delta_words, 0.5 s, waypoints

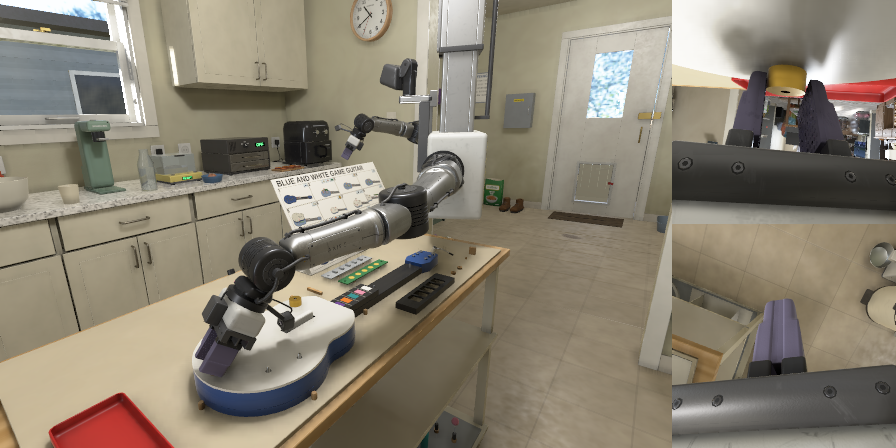R 41 165 1776, -51 85 12, 16 -4 99, 0. L -207 358 501, -52 81 -29, 48 0 -88, 29. Base. Camera 436, -1 27 96, 100 3 0

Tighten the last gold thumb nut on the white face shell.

R right 0 L right 6 away 1 ccw 17 close 1 B500500500
